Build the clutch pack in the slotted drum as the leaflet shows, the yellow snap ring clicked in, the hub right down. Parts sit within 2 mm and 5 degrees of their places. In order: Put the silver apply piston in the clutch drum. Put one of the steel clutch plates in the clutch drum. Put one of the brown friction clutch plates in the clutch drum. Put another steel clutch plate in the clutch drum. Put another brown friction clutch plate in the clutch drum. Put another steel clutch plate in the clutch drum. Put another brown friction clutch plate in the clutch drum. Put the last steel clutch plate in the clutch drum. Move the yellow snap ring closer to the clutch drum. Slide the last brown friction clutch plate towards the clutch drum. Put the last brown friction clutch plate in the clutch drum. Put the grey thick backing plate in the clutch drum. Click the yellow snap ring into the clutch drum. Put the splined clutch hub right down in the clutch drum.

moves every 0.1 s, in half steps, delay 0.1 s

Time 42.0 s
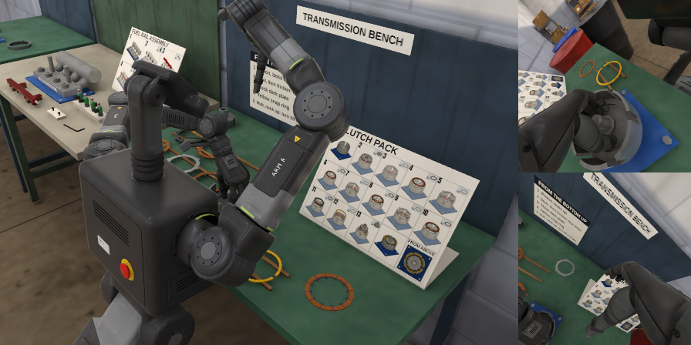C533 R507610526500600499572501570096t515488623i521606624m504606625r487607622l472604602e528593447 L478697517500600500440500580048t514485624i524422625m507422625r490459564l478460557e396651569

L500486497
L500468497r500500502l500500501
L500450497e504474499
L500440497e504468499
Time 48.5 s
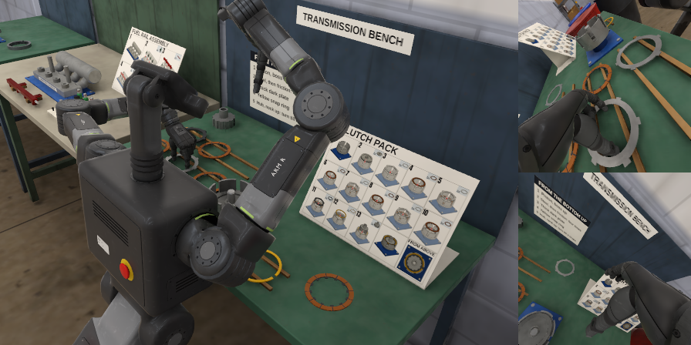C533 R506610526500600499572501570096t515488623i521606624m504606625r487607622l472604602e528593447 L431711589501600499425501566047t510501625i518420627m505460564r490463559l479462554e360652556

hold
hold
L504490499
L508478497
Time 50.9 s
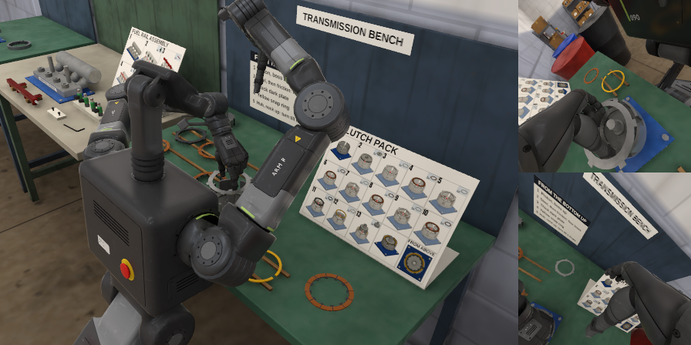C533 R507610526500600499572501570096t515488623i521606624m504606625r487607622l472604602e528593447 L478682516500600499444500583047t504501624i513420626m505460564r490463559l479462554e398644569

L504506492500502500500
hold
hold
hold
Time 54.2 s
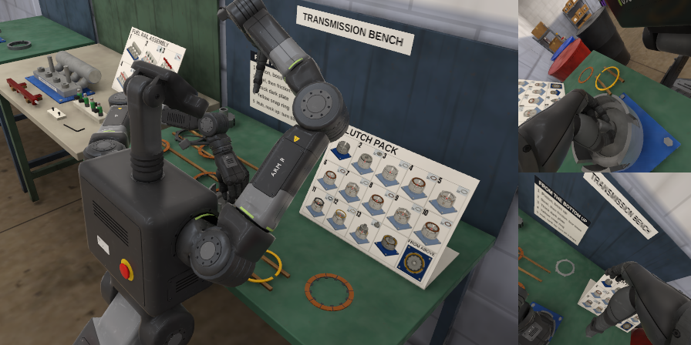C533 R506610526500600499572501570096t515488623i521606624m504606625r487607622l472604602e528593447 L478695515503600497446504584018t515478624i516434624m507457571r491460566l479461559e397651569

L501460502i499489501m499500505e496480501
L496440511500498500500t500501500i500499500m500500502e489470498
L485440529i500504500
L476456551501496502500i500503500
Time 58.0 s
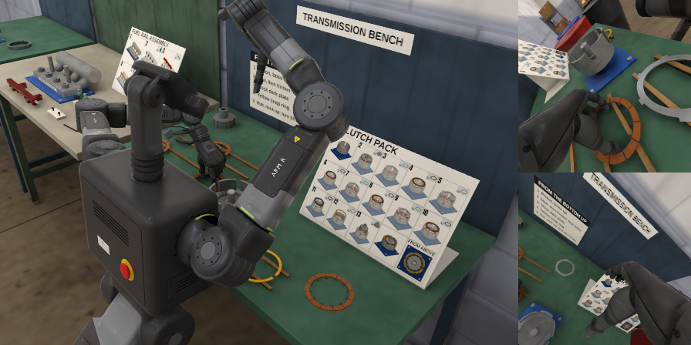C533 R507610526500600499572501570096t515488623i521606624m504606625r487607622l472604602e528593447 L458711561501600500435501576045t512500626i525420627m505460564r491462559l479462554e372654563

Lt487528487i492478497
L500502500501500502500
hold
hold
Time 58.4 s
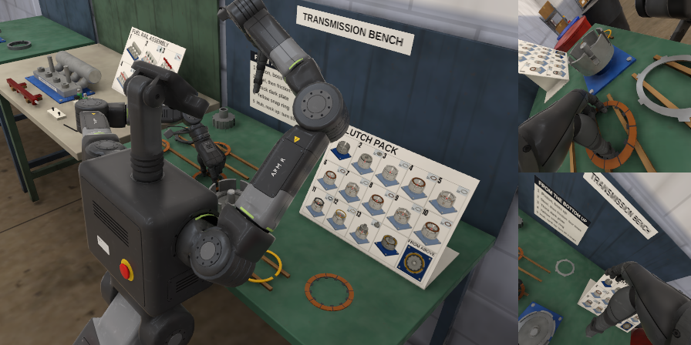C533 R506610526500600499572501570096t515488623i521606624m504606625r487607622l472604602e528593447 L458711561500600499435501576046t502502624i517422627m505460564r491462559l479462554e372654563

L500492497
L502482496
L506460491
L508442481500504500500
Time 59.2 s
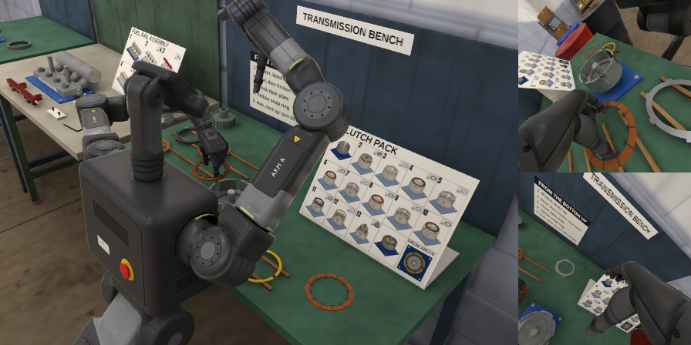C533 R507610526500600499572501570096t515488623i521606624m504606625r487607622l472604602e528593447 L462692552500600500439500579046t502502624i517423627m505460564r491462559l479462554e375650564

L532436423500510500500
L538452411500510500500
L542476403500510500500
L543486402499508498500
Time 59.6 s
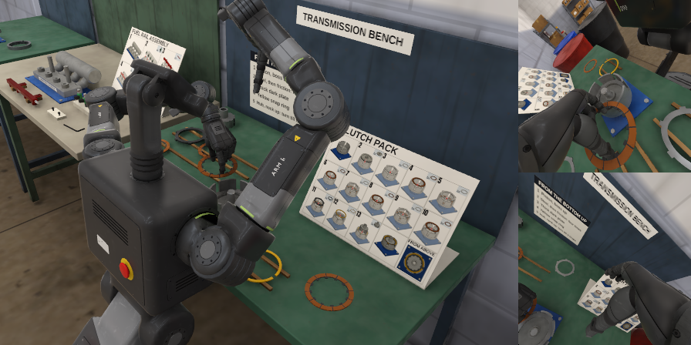C533 R507610526500600499572501570096t515488623i521606624m504606625r487607622l472604602e528593447 L470682536500600500445500584046t502502624i517423627m505460564r491462559l479462554e385647567

L540492407499508498500e560488512
L534494416500508500500
L528500431500506500500
L522506446499504498500
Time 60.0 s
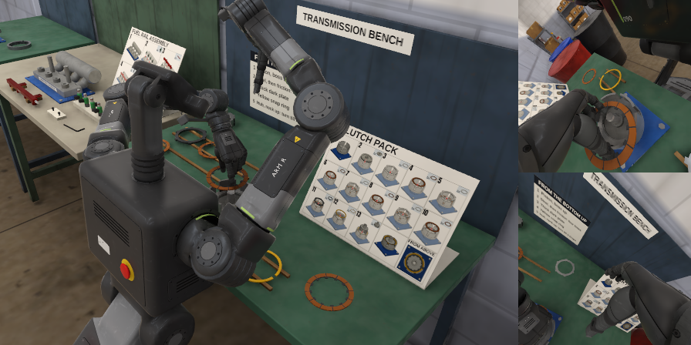C533 R507610526500600499572501570096t515488623i521606624m504606625r487607622l472604602e528593447 L477681519500600500450500586046t502502624i517423627m505460564r491462559l479462554e397645569

L512510466
L507510482
L502506493
L500502497500502500500
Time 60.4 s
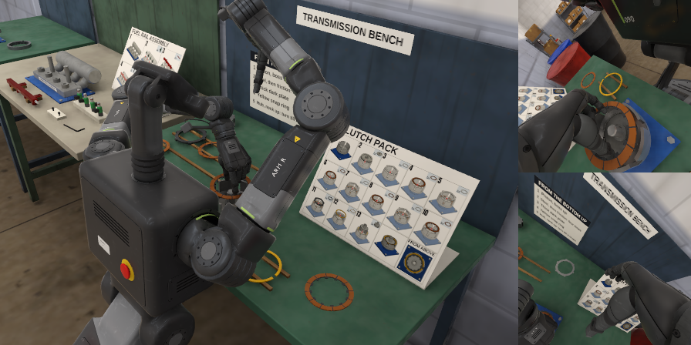C533 R507610526500600499572501570096t515488623i521606624m504606625r487607622l472604602e528593447 L479684515500600499450501587046t502502624i517423627m505460564r491462559l479462554e401645570

hold
L500496497500500500500
hold
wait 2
L500502497497498500500
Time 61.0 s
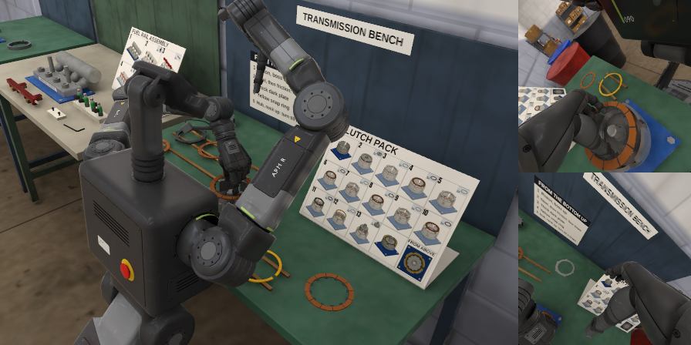C533 R507610526500600499572501570096t515488623i521606624m504606625r487607622l472604602e528593447 L479684515500600499451501587046t502502624i517423627m505460564r491462559l479462554e401646570

L502506499494496499500
L502510499494494499500
L500510500494494499500
L499512498496496498500
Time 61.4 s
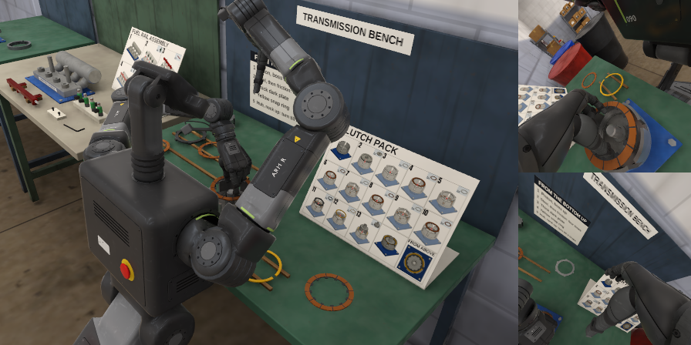C533 R507610526500600499572501570096t515488623i521606624m504606625r487607622l472604602e528593447 L479685515501600496448504585046t502502624i517423627m505460564r491462559l479462554e399647570

L500514497497498500500
L499514496
L500516497
L500524497
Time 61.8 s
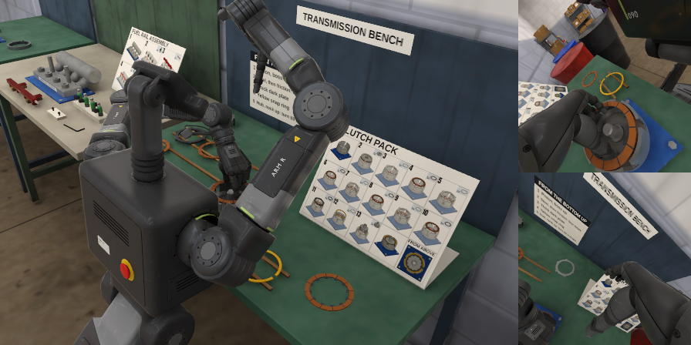C533 R507610526500600499572501570096t515488623i521606624m504606625r487607622l472604602e528593447 L479689515501600494447506585046t502502624i517423627m505460564r491462559l479462554e398649570

L500534497e497508500
L499530496
L500518497
L500508497
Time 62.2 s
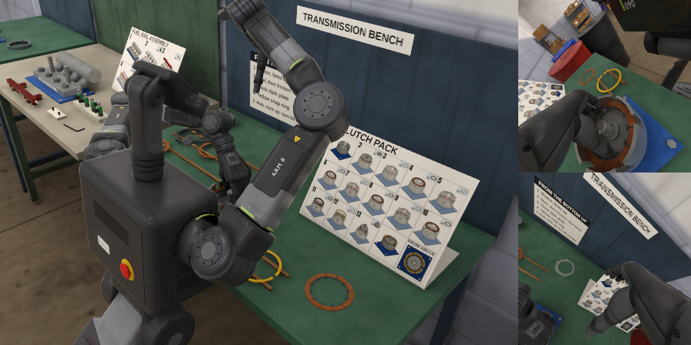C533 R507610526500600499572501570096t515488623i521606624m504606625r487607622l472604602e528593447 L479695515501600494447506585046t502503624i517423627m505460564r491462559l479462554e398651569

L500502497
hold
hold
Lt513503500i498502499m501497511r499498507l500499506
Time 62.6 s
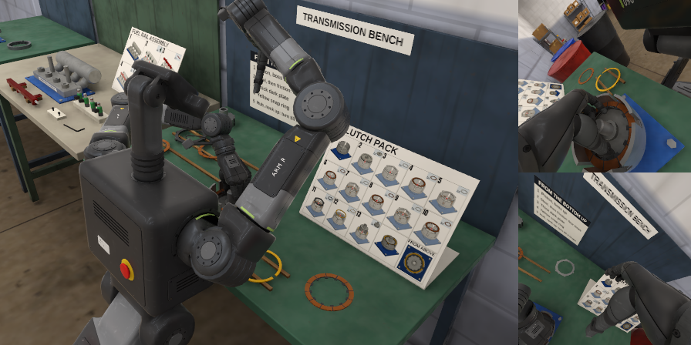C533 R507610526500600499572501570096t515488623i521606624m504606625r487607622l472604602e528593447 L479696515501600494447506585046t502503624i517423627m505460564r491462559l479462554e398651569

Lt513498501i498505499
Lt512494500
Lt505490500
Lt501490500
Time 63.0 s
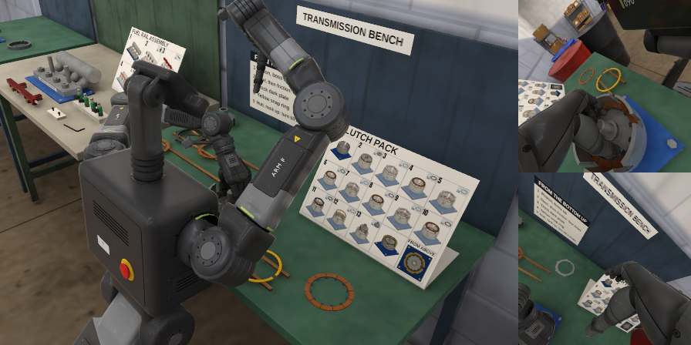C533 R506610526500600499572501570096t515488623i521606624m504606625r487607622l472604602e528593447 L479695515502600494447506584040t515497625i515428626m507458571r490460566l479461560e398651569

Lt500489500
Lt500489500
Lt500490500
Lt500493499i501508498m500499503l500500499
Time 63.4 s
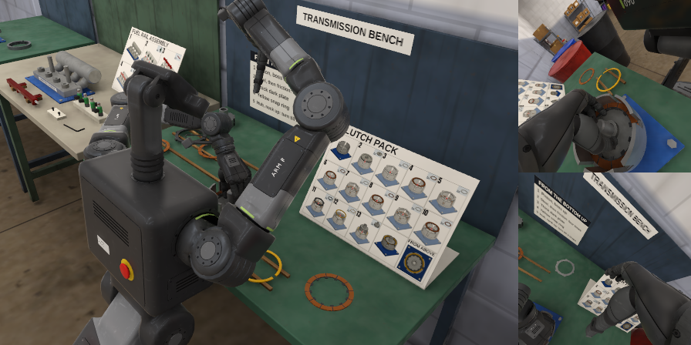C533 R507610526500600499572501570096t515488623i521606624m504606625r487607622l472604602e528593447 L479695515502600494447506584027t515485625i515428626m507458571r490460566l479461560e398651569

Lt501484497i503521495m500499501r500499498l500500498
Lt501484497i502517496m500499499r500500497l500500497
Lt501484497i502516496
Lt499499501i498484504m499500503r500500502l500500502
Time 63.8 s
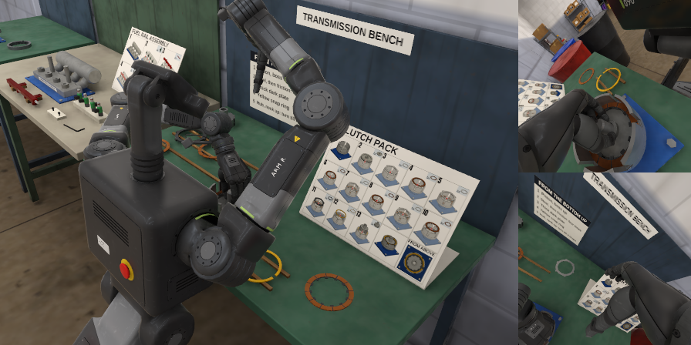C533 R506610526500600499572501570096t515488623i521606624m504606625r487607622l472604602e528593447 L479695515501600494447506584013t516479624i517445622m507457570r490460563l478461557e398651569

L501494494i498479504r500500502l500500502
L499480496i498478503r500500502
L496458498i499493500m500499504r500500501
L485440504i500501500m500499502
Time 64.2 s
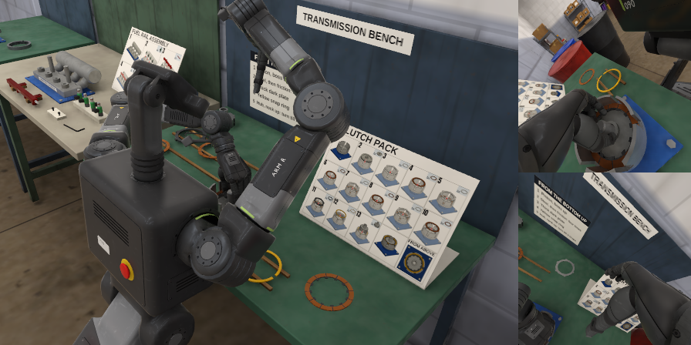C533 R507610526500600499572501570096t515488623i521606624m504606625r487607622l472604602e528593447 L479691515501600494447506585024t515480625i515424626m506457574r490460565l478461559e397650569

L465442514502500499500m500500501
L445458524503500500500
L424478533503502500500
L409492539
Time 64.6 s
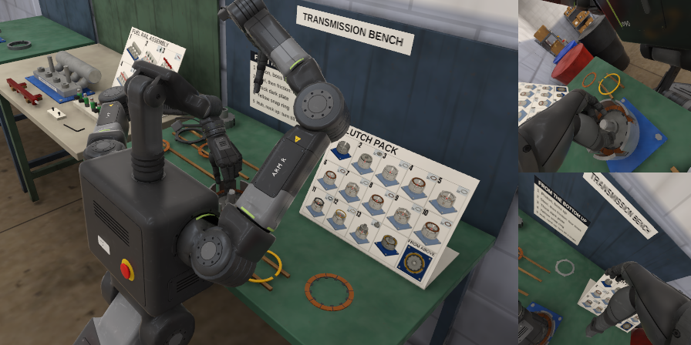C533 R507610526500600499572501570096t515488623i521606624m504606625r487607622l472604602e528593447 L469683520502600496447505585022t515478625i515427626m506457575r490460566l478461559e386647567

L404502543502502503500
L404510543504502502500
L410526541504502502500
L413540538504502502500
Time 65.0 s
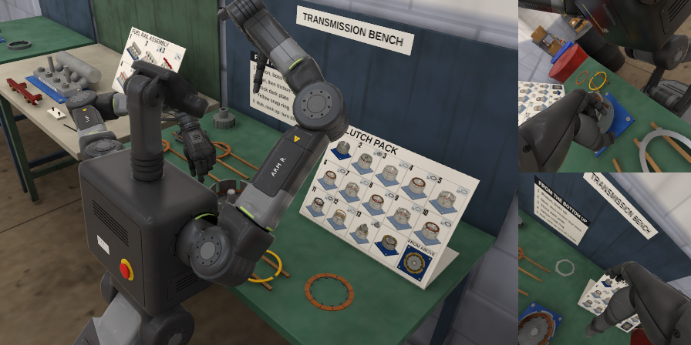C533 R506610526500600499572501570096t515488623i521606624m504606625r487607622l472604602e528593447 L449685529502600497448503585022t515478625i515427626m506457575r490460566l478461559e363649558

L419550536502502503500
L429554532502502503500
L444554525504502502500
L459548519
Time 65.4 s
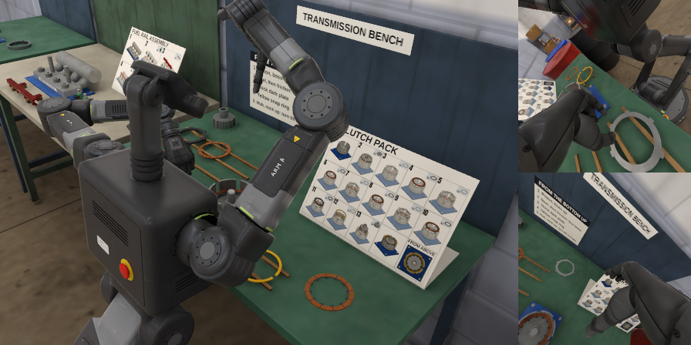C533 R506610526500600499572501570096t515488623i521606624m504606625r487607622l472604602e528593447 L434696536501600499449501586022t515478625i515427626m506457575r490460566l478461559e349648548

L477534510
L492522503
L499510498
hold
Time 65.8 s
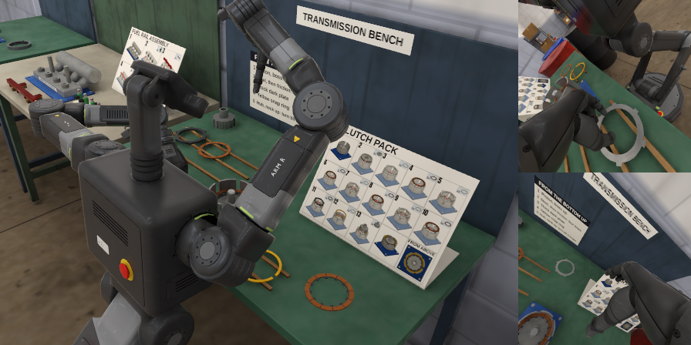C533 R506610526500600499572501570096t515488623i521606624m504606625r487607622l472604602e528593447 L431702537500600500449500586022t515478625i515427626m506457575r490460566l478461559e347648546

hold
L502498499
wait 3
Lt500503500i499498500
Lt500507500i499494500
Li500494500
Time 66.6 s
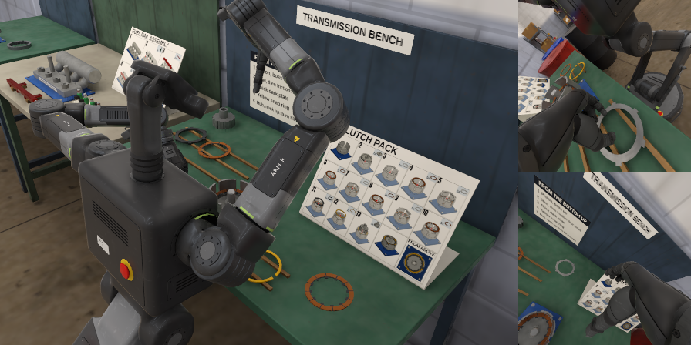C533 R506610526500600499572501570096t515488623i521606624m504606625r487607622l472604602e528593447 L431702537500600500449500586025t515481625i515425626m506457575r490460566l478461559e347648546

hold
hold
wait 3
L500508500
L500520500
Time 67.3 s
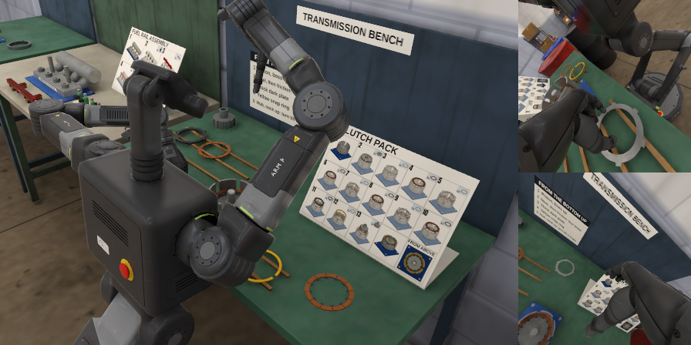C533 R506610526500600499572501570096t515488623i521606624m504606625r487607622l472604602e528593447 L431702537500600500449500586031t515485625i515421626m506457575r490460566l478461559e347648546

L498534501
L498540501
L500534500
L502522499
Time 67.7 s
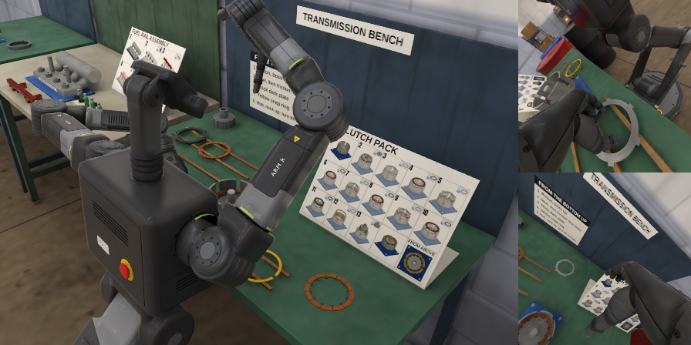C533 R506610526500600499572501570096t515488623i521606624m504606625r487607622l472604602e528593447 L430710538500600500449500586031t515485625i515421626m506457575r490460566l478461559e348649546

hold
hold
L502500499501500502500
hold
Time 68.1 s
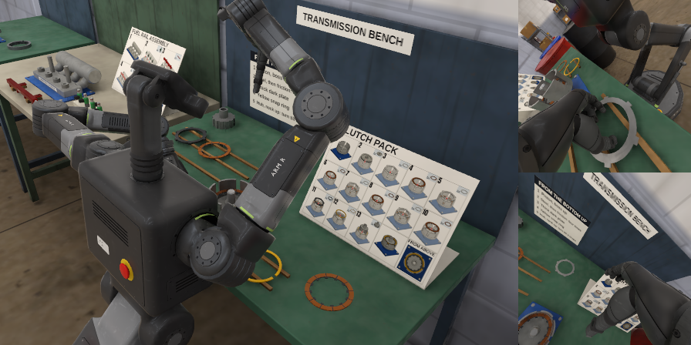C533 R506610526500600499572501570096t515488623i521606624m504606625r487607622l472604602e528593447 L431711538500600500449500586031t515485625i515421626m506457575r490460566l478461559e348649547

hold
Lt500507500i499492500m500505492r500502493l501501495
Lt497521500i498493501m500502490
Li497481498m500502490r500502494
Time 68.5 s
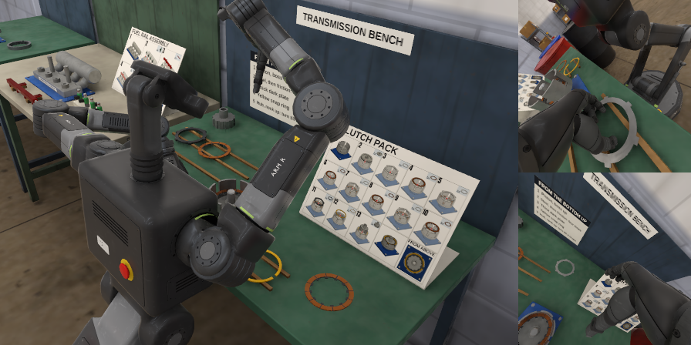C533 R506610526500600499572501570096t515488623i521606624m504606625r487607622l472604602e528593447 L431711538500600500449500586039t514493625i514417626m506460568r490461561l479462555e348649547

Lt498513499i498478496
Lt498514496i498478496
Lt499518495i499478496
Lt499520495i500478496
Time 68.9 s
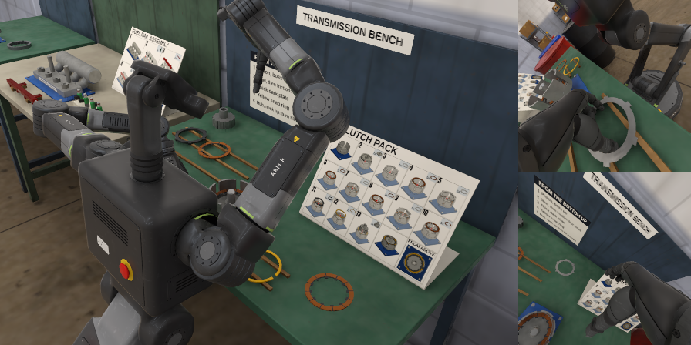C533 R506610526500600499572501570096t515488623i521606624m504606625r487607622l472604602e528593447 L430711538500600500449499586043t512494626i513412626m506460564r490462559l479462554e348649547

Lt498525494i501478495
Lt497529492i502478495
Lt496533490i502478495
hold
hold
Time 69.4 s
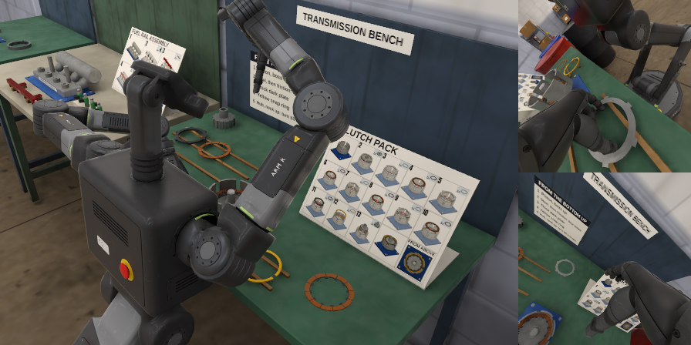C533 R507610526500600499572501570096t515488623i521606624m504606625r487607622l472604602e528593447 L431711538500600500449500586044t510496626i514414626m506460563r490462559l479462554e348649547

L500490500
L502480499
L509460496500504500500
L517442489500508500500
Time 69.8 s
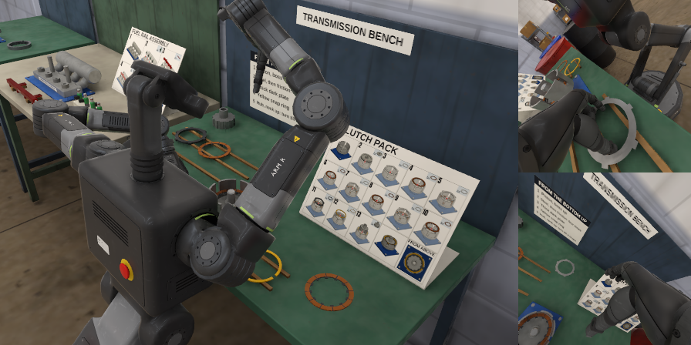C533 R506610526500600499572501570096t515488623i521606624m504606625r487607622l472604602e528593447 L431709538500600500449500586045t509497626i515415626m506460563r490462559l479462554e348649547

L532424483500512500500
L546414478500516500500
L557412472500520500500e567498555
L564420469500522500500e584490557
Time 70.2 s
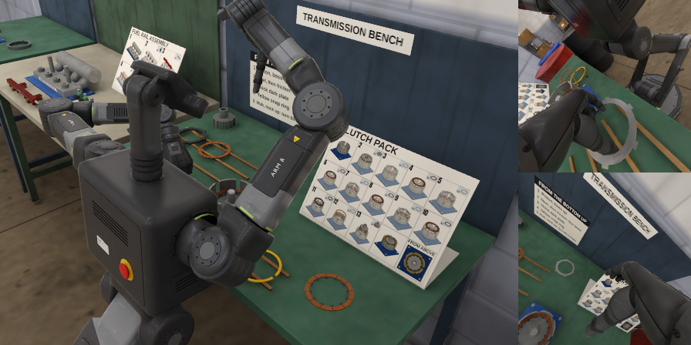C533 R506610526500600499572500570096t515488623i521606624m504606625r487607622l472604602e528593447 L438693534500600500458500591045t509498626i515416627m506460563r490462559l479462554e357649554

L576436465501522502500
L589458458500522500500
L596478455500522500500
L596490455500520500500
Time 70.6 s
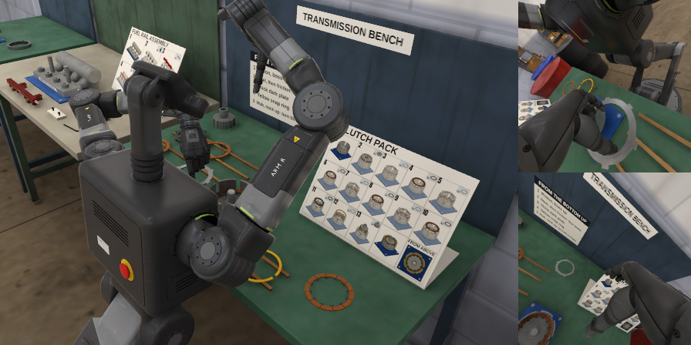C533 R507610526500600499572501570096t515488623i521606624m504606625r487607622l472604602e528593447 L454682527500600500473500596045t509498626i515416627m506460563r490462559l479462554e381647566

L592494455500520500500e619488525
L581496458499518498500
L566500465499514498500
L549506472500510500500
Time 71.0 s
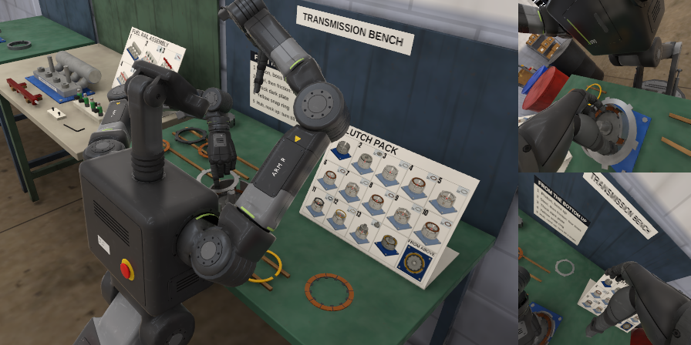C533 R507610526500600499572501570096t515488623i521606624m504606625r487607622l472604602e528593447 L472682519499600500486500599045t509498626i515416627m506460563r490462559l479462554e404646570

L531510484502506499500
L516510491
L505506496
hold
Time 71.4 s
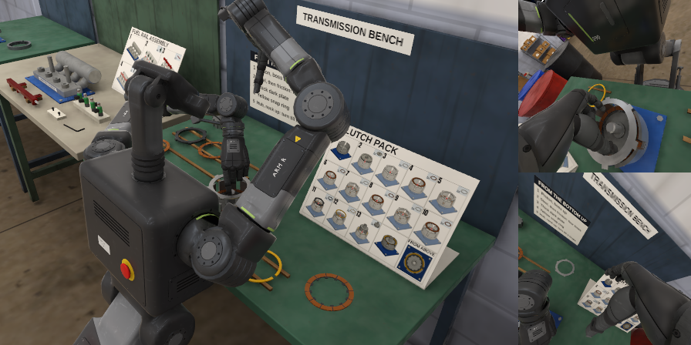C533 R507610526500600499572501570096t515488623i521606624m504606625r487607622l472604602e528593447 L478684516499600500490500599045t509498626i515416627m506460563r490462559l479462554e410646570

hold
hold
hold
L502502496499498498500
L502508496497494500500
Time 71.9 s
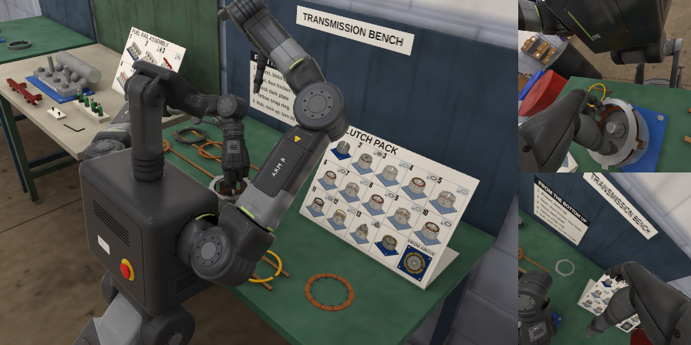C533 R507610526500600499572501570096t515488623i521606624m504606625r487607622l472604602e528593447 L478684516500600500489500599045t509498626i515416627m506460563r490462559l479462554e409647570

L502514496
L500518497498496501500
L500516497
L500514497
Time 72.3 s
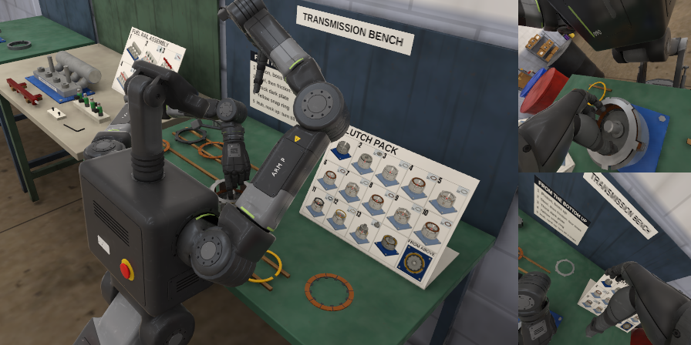C533 R507610526500600499572501570096t515488623i521606624m504606625r487607622l472604602e528593447 L478688516499600498486502599045t509498626i515416627m506460563r490462559l479462554e408649570

L500518497
L500526497
L500526497
L500520497
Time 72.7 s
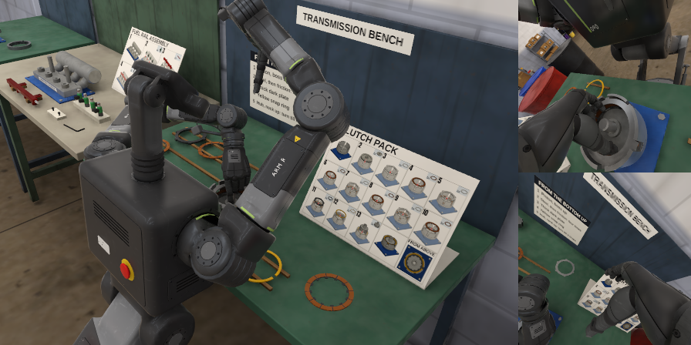C533 R507610526500600499572501570096t515488623i521606624m504606625r487607622l472604602e528593447 L478693516499600498486502599045t509498626i515416627m506460563r490462559l479462554e408651570

hold
hold
Lt502513497i496478496
Lt503512497i495478496
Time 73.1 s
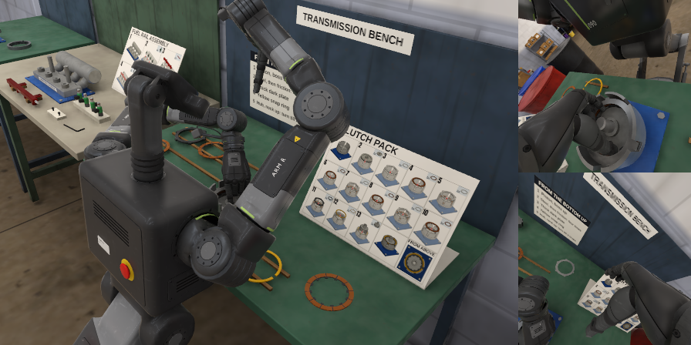C533 R507610526500600499572501570096t515488623i521606624m504606625r487607622l472604602e528593447 L478694516500600499486501599045t509498626i515416627m506460563r490462559l479462554e408652570

Lt506506499i500496499m500497511r500497507l500499506
Lt505502499i501503499
L501498494t504497499m500497509r500498506
Lt502494499i501506499
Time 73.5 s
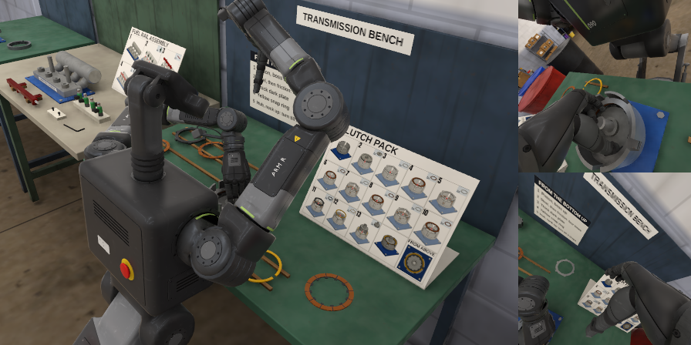C533 R507610526500600499572501570096t515488623i521606624m504606625r487607622l472604602e528593447 L479694516500600498486502599046t514498625i515417626m506457573r490460566l479461560e408652570

Lt501492499i500503499
Lt501490500i500504500
Lt500492500i500510499r500500499l500500499
L500500497t502472496i503531493m500500498r500500497l501500497
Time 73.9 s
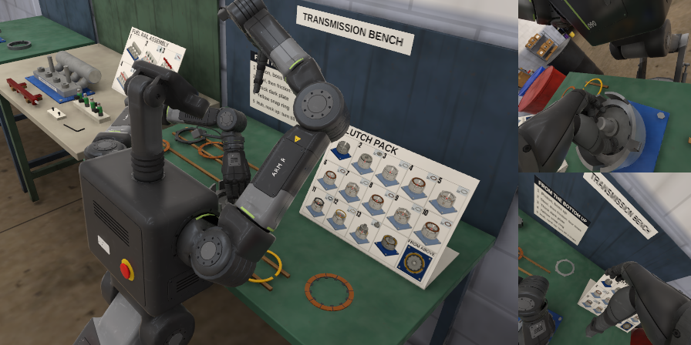C533 R507610526500600499572501570096t515488623i521606624m504606625r487607622l472604602e528593447 L478694516500600498486502599032t515487625i515423625m506457574r490460566l478461560e408652570

Lt504455485i506545482m500500497
Lt500503500i499490501m500500501r500500501l500500501
Lt499512501i498478504l500500502
Lt499514501i497475503
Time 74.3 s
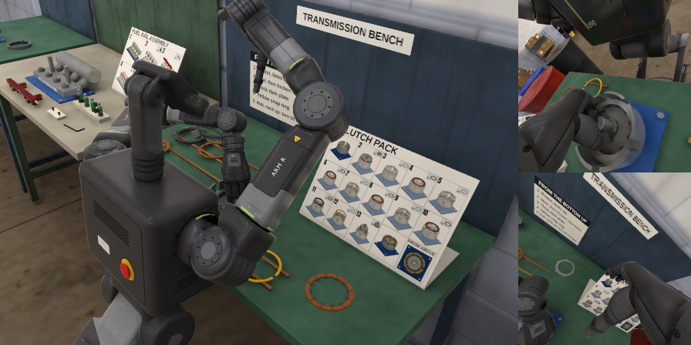C533 R507610526500600499572501570096t515488623i521606624m504606625r487607622l472604602e528593447 L478695516500600498486502599020t515478624i516430625m506457573r490460565l479461559e408652570

Lt500508501i499489501
Lt500501500i500499500m500499502
L499498498i500504500
L499486498e500488500
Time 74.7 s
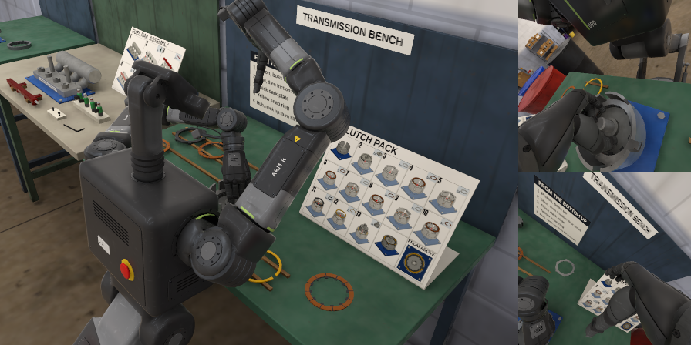C533 R507610526500600499572501570096t515488623i521606624m504606625r487607622l472604602e528593447 L478694516500600498486502599032t515485624i515420625m506457574r490460566l479461560e408652570

L499472498i500502500e498480501
L493452508500496500500
L483440521500494500500m500500499
L465448544500488500500
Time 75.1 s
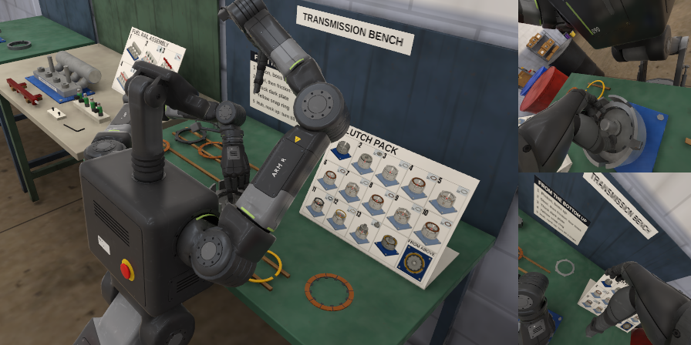C533 R507610526500600499572501570096t515488623i521606624m504606625r487607622l472604602e528593447 L477686518500600498484502599031t515485624i515422625m506456575r490460566l479461560e405648570

L447470566501484502500
L436488584501480502500
L431496590500478500500e398500482
L429504592500478500500e399500476
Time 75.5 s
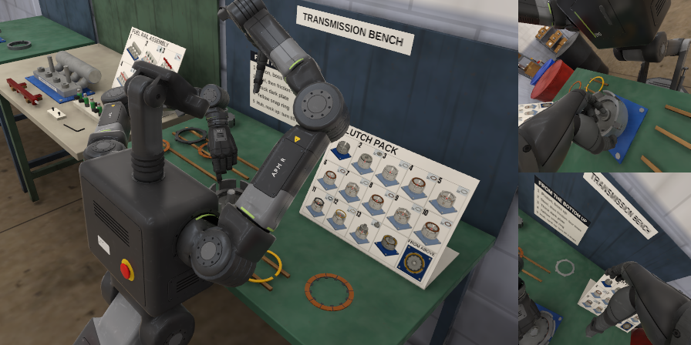C533 R506610526500600499572501570096t515488623i521606624m504606625r487607622l472604602e528593447 L465683535500600498471502596030t515485624i515422625m506456574r490460566l479461560e387648568

L431508590503478500500e408500472
L431512590501476502500
L431512590501476502500
L429518592501478502500
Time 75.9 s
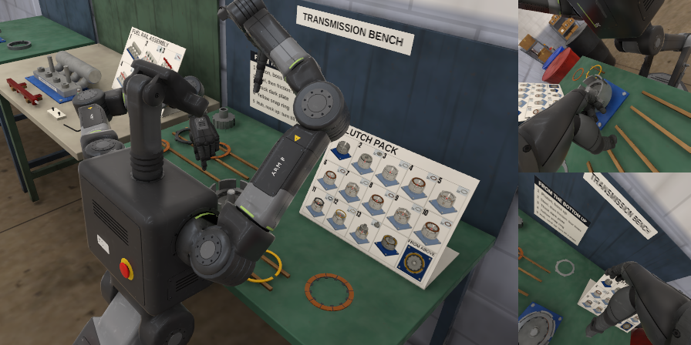C533 R507610526500600499572501570096t515488623i521606624m504606625r487607622l472604602e528593447 L450685554500600498456502590030t515485624i515422625m506456574r490460566l479461560e369648561

L431516590503478500500
L431516590501478502500
L431514590501478502500
L431514590501478502500
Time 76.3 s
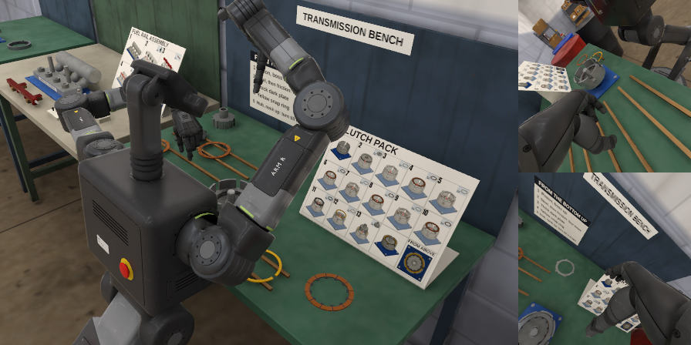C533 R506610526500600499572501570096t515488623i521606624m504606625r487607622l472604602e528593447 L436689573500600498442501582030t515485624i515422625m506456574r490460566l479461560e360649556

L431516590503478500500
L431516590503478500500
L431516590501478502500
L432514589501476502500
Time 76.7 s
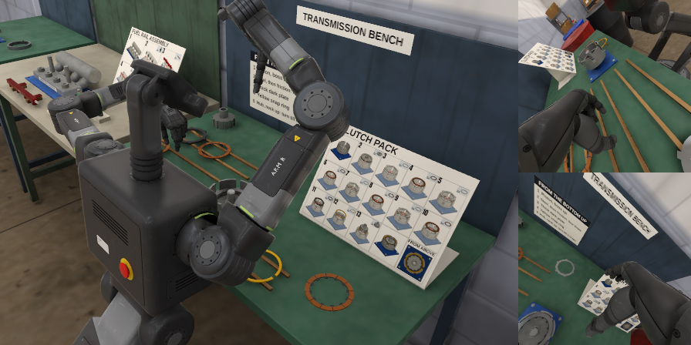C533 R506610526500600499572501570096t515488623i521606624m504606625r487607622l472604602e528593447 L421693592501600499430501571030t515485624i515422625m506456574r490460566l479461560e357649555

L433514591501478502500
L432514589503478500500
L435516587503478500500
L446520574501482502500e542498526
